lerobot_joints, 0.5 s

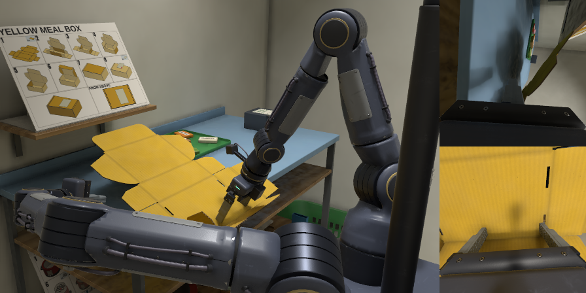R joints -44 31 -42 129 -40 3 45, 440 -168 820, 45 1 -89, 2 -100 0, 110. L joints 27 72 47 54 9 56 -6, 682 79 871, 21 -92 -33, 7 -32 95, 0. Torso joints 428. Base. Camera -161 714 1346, 56 -77 -31, -81 -59 1
{"right_j1.pos": -43.9, "right_j2.pos": 31.2, "right_j3.pos": -41.7, "right_j4.pos": 128.9, "right_j5.pos": -40.4, "right_j6.pos": 3.1, "right_j7.pos": 44.8, "right_grip.pos": 100, "left_j1.pos": 27.2, "left_j2.pos": 71.9, "left_j3.pos": 46.6, "left_j4.pos": 54.0, "left_j5.pos": 9.2, "left_j6.pos": 56.5, "left_j7.pos": -6.4, "left_grip.pos": 0, "t1.pos": 428.4, "forward.pos": 0.0, "left.pos": 0.0, "turn_left.pos": 0.0}

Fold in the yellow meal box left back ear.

{"right_j1.pos": -30.6, "right_j2.pos": 26.3, "right_j3.pos": -25.1, "right_j4.pos": 121.6, "right_j5.pos": -37.4, "right_j6.pos": 18.1, "right_j7.pos": 38.4, "right_grip.pos": 100, "left_j1.pos": 20.4, "left_j2.pos": 75.3, "left_j3.pos": 45.9, "left_j4.pos": 51.1, "left_j5.pos": 9.5, "left_j6.pos": 51.7, "left_j7.pos": -4.6, "left_grip.pos": 0, "t1.pos": 428.4, "forward.pos": 0.0, "left.pos": 0.1, "turn_left.pos": 0.0}
